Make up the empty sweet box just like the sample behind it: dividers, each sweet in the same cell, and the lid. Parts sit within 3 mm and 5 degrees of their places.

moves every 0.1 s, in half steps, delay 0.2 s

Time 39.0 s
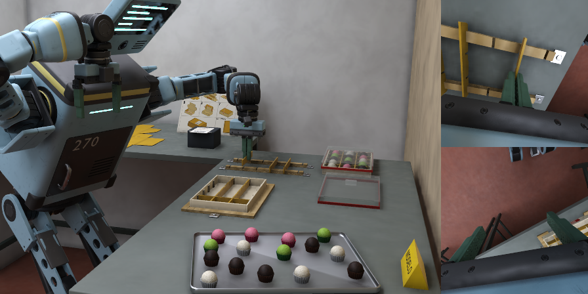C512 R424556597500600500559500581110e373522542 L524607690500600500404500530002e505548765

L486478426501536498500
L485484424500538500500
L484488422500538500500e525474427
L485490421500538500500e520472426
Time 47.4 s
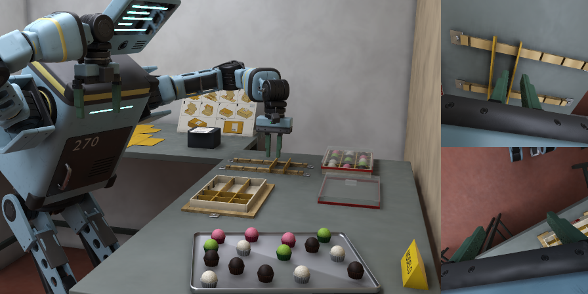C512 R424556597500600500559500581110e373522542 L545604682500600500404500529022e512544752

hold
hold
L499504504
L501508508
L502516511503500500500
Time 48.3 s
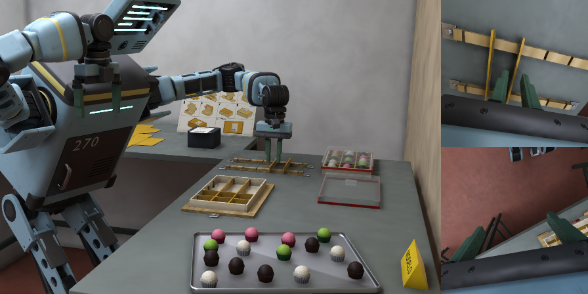C512 R424556597500600500559500581110e373522542 L545609684500600501404500528022e512545753

L500508500
L500504500
hold
L500500500500500500493
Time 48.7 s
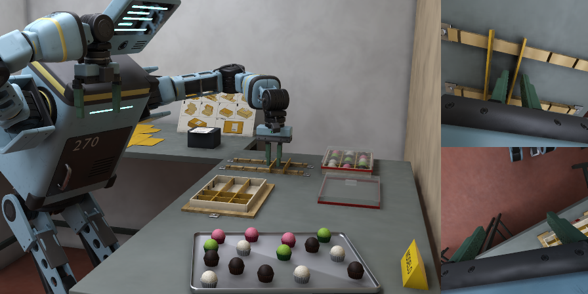C512 R424556597500600500559500581110e373522542 L546612684500600501404500528022e512546753

hold
L500500500500500500493
L500500500500500500494
hold
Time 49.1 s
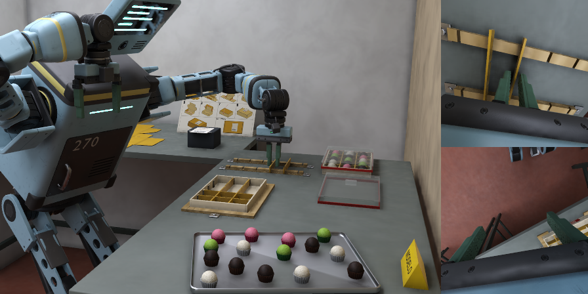C512 R424556597500600500559500581110e373522542 L546612684500600501404500528014e512546753

L500500500500500500497
hold
L500500500500500500497
hold
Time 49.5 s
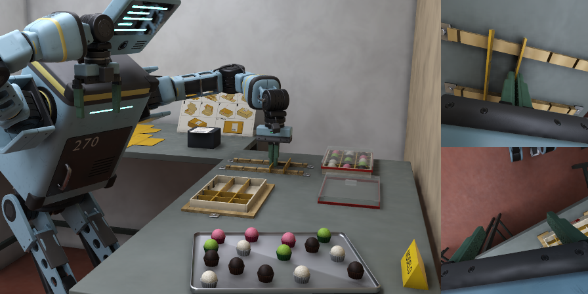C512 R424556597500600500559500581110e373522542 L546612684500600501404500528003e512546753

hold
L500500500500500500504
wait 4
L500488500
L498474499
L496460495500506500500
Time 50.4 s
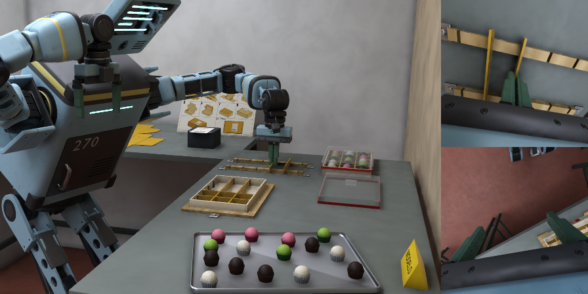C512 R424556597500600500559500581110e373522542 L546612684500600501404500528002e512546753

L493454485500514500500
L484458467500524500500
L477470449500532500500
L469480439502536501500e513478458
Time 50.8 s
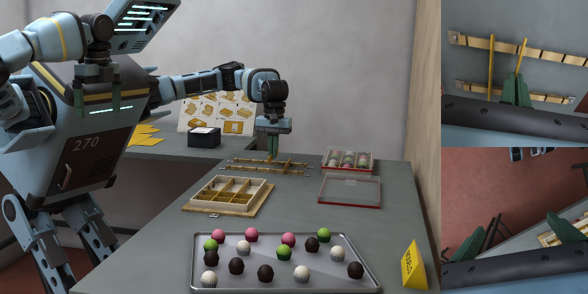C512 R424556597500600500559500581110e373522542 L544603682500600501406500535002e512544753

L468486438502538501500e513476450
L470488438500538500500
L470490438500538500500
L469492437501536498500
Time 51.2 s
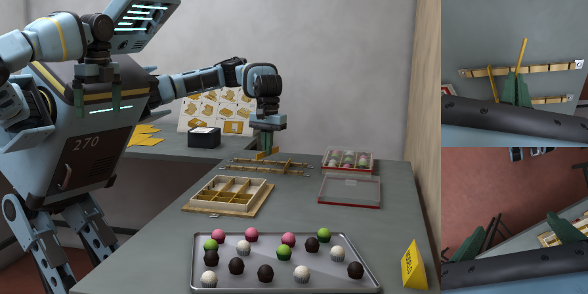C512 R424556597500600500559500581110e373522542 L538599669500600502419499559002e515540744

L469494437501536498500
L470494438498536499500
L470494438498538499500
L468498438500538500500e503488441
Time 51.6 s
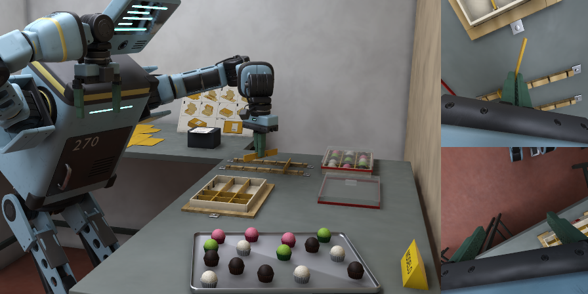C512 R424556597500600500559500581110e373522542 L531597656502600502439500579002e517538732

L469498437500536500500
L470498438498536499500
L469502437498538499500
L469502437501538498500
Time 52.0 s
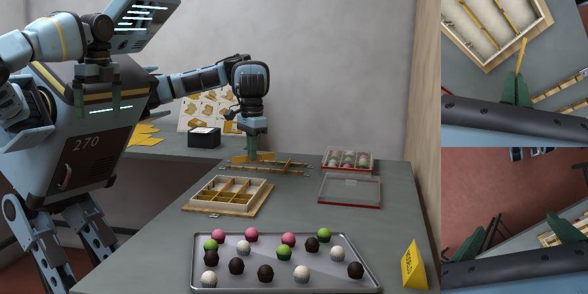C512 R424556597500600500559500581110e373522542 L524596642503600501463500593002e518536720

L469502437501536498500
L469504437498536499500
L470508438498536499500e488498440
L470510438500538500500e486502436
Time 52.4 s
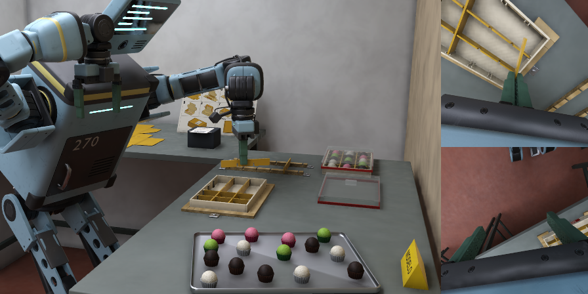C512 R424556597500600500559500581110e373522542 L517597628504600500491500600002e517536707

L473512442501536498500
L477520452498530499500
L481522465498524499500
L491522481498516499500
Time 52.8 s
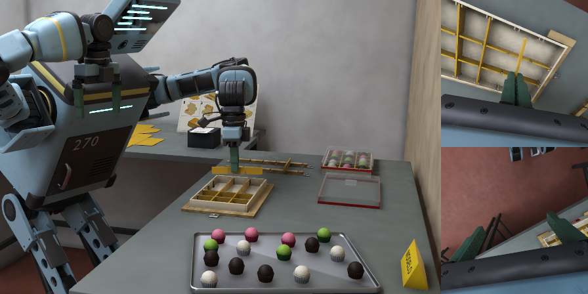C512 R424556596500600500559500581110e373522542 L511600615504600499518500598002e514537694

L497520493
L500514500500502500500
L500504500
hold
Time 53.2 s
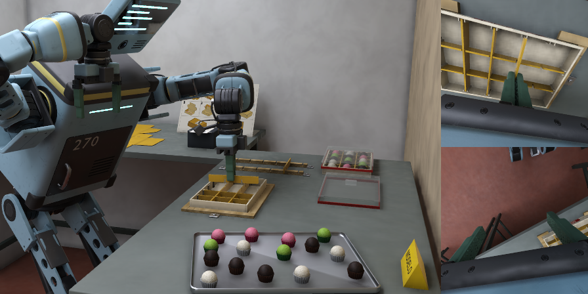C512 R424556597500600500559500581110e373522542 L509604611505600498528500596002e513540689

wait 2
L500502500
L499504502
L499508502502500501500
L500510500
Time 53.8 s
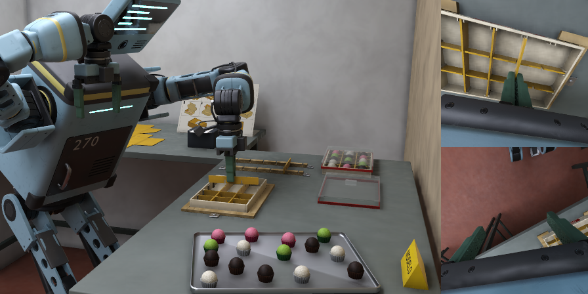C512 R424556597500600500559500581110e373522542 L509605611505600498528500596002e513541689

L498510499
L497506500
L497506500
L499506502500500503500
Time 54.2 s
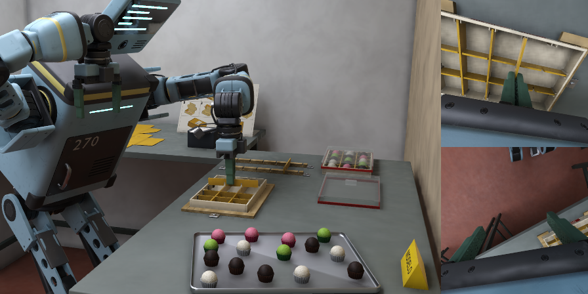C512 R424556597500600500559500581110e373522542 L509606612504600499528500596002e513542689

L500508500501500506500
L502510501
L500512500500500503500
L500512500
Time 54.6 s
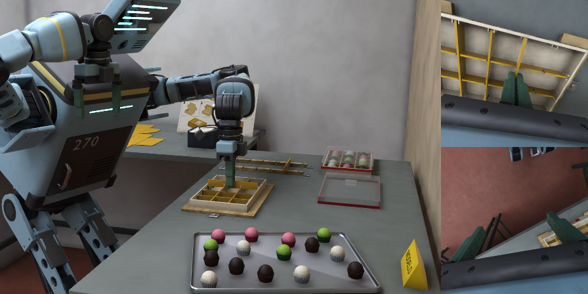C512 R424556597500600500559500581110e373522542 L509608612502600499528500596002e514543689

L501512498
L500512500
L500512500
L500510500
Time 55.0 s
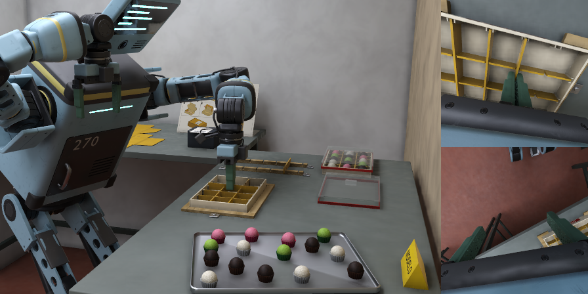C512 R424556597500600500559500581110e373522542 L509611612501600499528500596002e514544688

hold
hold
L500502500502500501512
hold
hold
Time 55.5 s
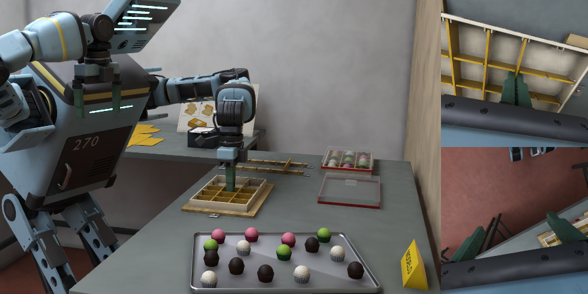C512 R424556597500600500559500581110e373522542 L509612612501600500528500596002e514545688

hold
hold
hold
L500488500
L502474501500498500500
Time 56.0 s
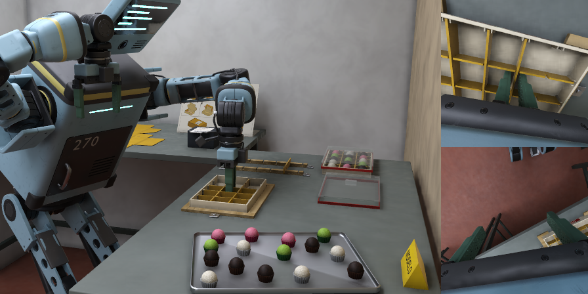C512 R424556597500600500559500581110e373522542 L509612612501600500528500596014e514546688

L504456505498494499500
L508448510500488500508
L518456527500478500500e504470529
L529468545500470500500e509474546
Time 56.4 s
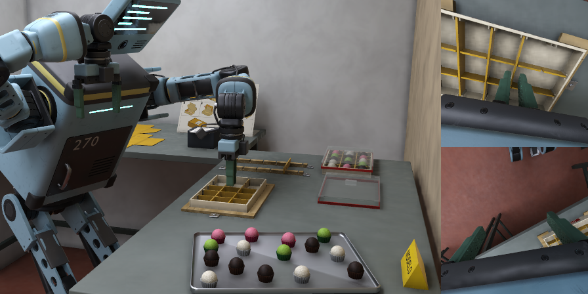C512 R424556597500600500559500581110e373522542 L509605612501600500525500597014e514543689

L537480555500464500500
L540486558500462500500
L542490559500462500500
L540492558500464500500
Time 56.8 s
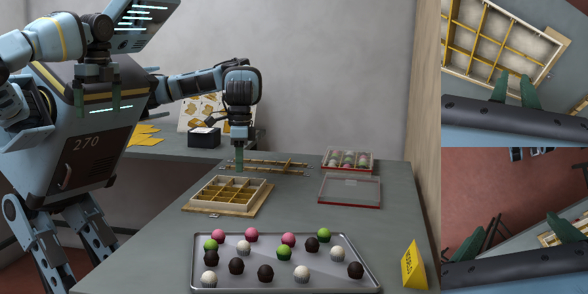C512 R424556597500600500559500581110e373522542 L516599622501600500502500600022e516538698

L540494558502464501500
L539496559502464501500
L540498558500462500500e501492554
L542498559500462500500
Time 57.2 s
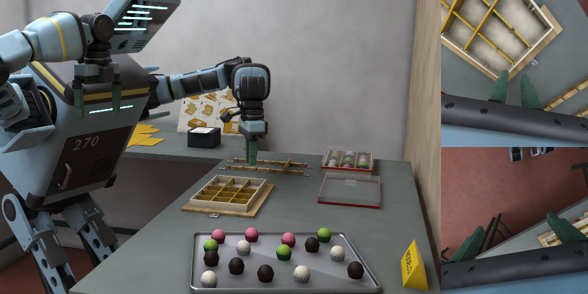C512 R424556597500600500559500581110e373522542 L525597635500600500474500597022e518538710

L540498558500464500500
L539500559500464500500
L539502559500464500500
L542504559500462500500
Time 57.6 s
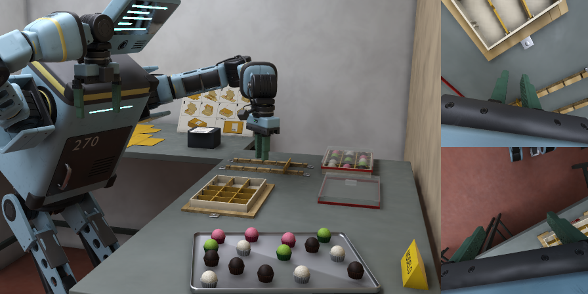C512 R424556597500600500559500581110e373522542 L534597647500600500448500585022e518537722

L542506559500462500500
L539506559500464500500
L539506559500464500500e492500539
L540508558500462500500e492502536
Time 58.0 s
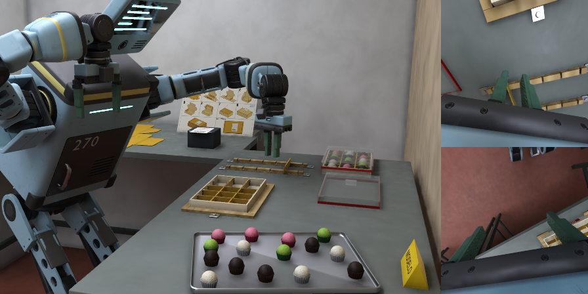C512 R424556597500600500559500581110e373522542 L543598660500600500426500567022e517539732

L540512555500464500500
L537518555502466501500
L529520545500470500500
L523522533501476498500
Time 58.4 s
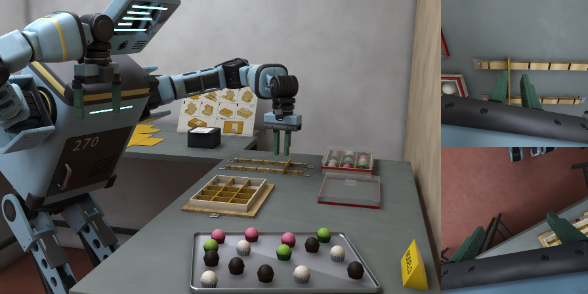C512 R424556597500600500559500581110e373522542 L552600673500600500410500545022e516541740

L515520520501482498500
L507516507500490500500
hold
hold
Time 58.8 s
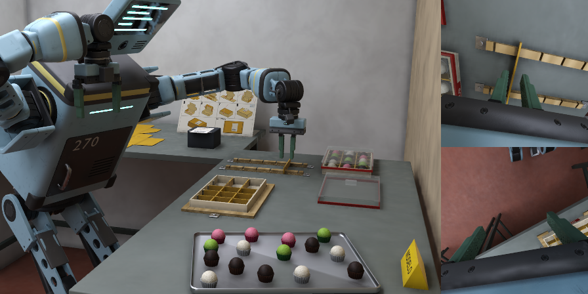C512 R424556597500600500559500581110e373522542 L556604679500600500404500529022e515543744

hold
L499504504
L501510508
L502518511
L501522508500498500500
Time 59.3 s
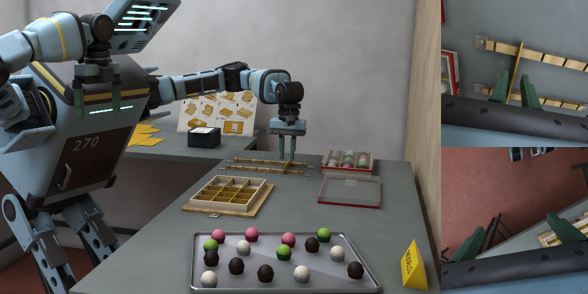C512 R424556597500600500559500581110e373522542 L556605679500600500404500528022e515544745

L501524506
L500520500
L500514500
L500508500
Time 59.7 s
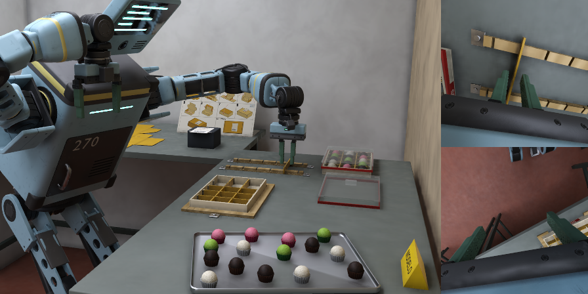C512 R424556597500600500559500581110e373522542 L556610681500600500404500528022e515546746

L500504500
hold
L500500500500500500493
hold
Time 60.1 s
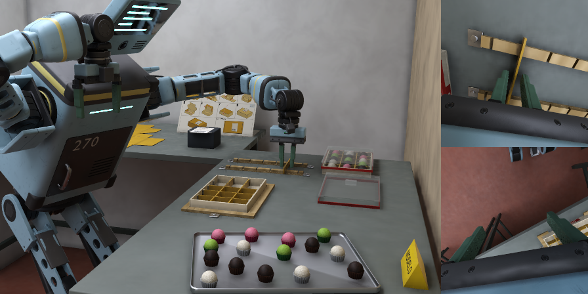C512 R424556597500600500559500581110e373522542 L556612681500600500404500528022e515547746

L500500500500500500493
L500500500500500500494
hold
L500500500500500500497
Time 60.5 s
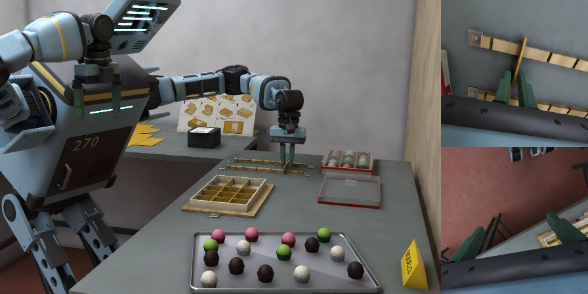C512 R424556597500600500559500581110e373522542 L556612681500600500404500528009e515547746

hold
L500500500500500500497
hold
hold
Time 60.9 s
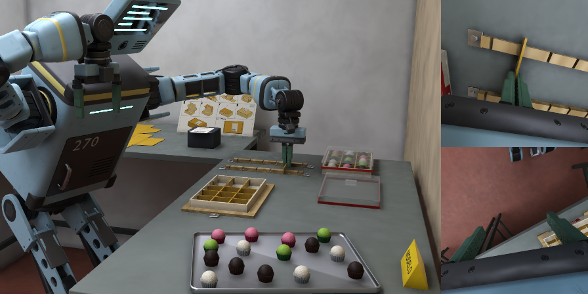C512 R424556597500600500559500581110e373522542 L556612681500600500404500528002e515547746

L500500500500500500504
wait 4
L500488500
L498474499
L496460495500494500500e498478496
L491456489500486500500
